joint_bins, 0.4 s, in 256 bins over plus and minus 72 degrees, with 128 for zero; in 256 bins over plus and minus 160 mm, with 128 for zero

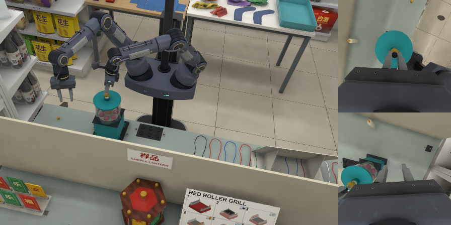R joints 2 29 -21 64 -1 73 -41, 561 -398 382, 19 7 -98, 34 -94 0, 40. L joints -47 53 9 63 -15 67 -17, 421 -237 365, 6 -25 -97, -96 -26 0, 15. Torso joints 582. Base. Camera 1503 221 1457, -67 -7 -74, -19 98 8

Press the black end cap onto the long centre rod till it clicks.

128 128 128 128 128 128 128 93 129 129 128 131 128 125 128 0 128 128 128 128
